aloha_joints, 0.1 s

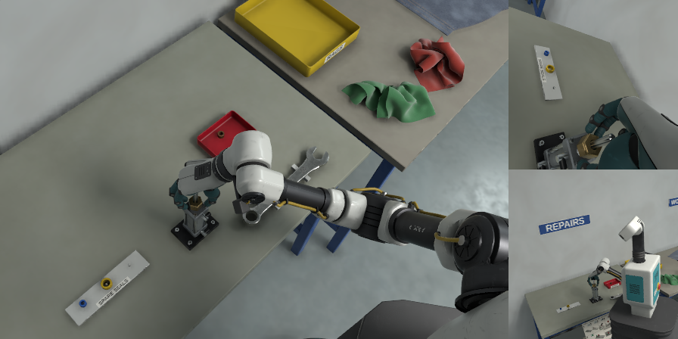R joints 13 29 109 32 -82 1, 491 -346 149, 0 -1 -100, 99 16 0, 35, tips 15 21 124, 24 71 125, 6 72 125, -10 40 66, -22 39 59. Torso joints 423. Base. Camera 408 134 1157, -3 -50 -86, -99 -13 11
[0.227, 0.514, 1.896, 0.553, -1.430, 0.011, 0.37, 0.015, 0.021, 0.124, 0.024, 0.071, 0.125, 0.006, 0.072, 0.125, -0.010, 0.040, 0.066, -0.022, 0.039, 0.059, 0.423, 0.000, 0.000, 0.000]

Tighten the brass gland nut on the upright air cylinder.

[0.303, 0.630, 1.773, 0.965, -1.453, -0.445, 0.36, 0.015, 0.023, 0.124, 0.024, 0.071, 0.125, 0.006, 0.071, 0.125, -0.010, 0.040, 0.066, -0.021, 0.039, 0.059, 0.423, 0.000, 0.000, 0.000]
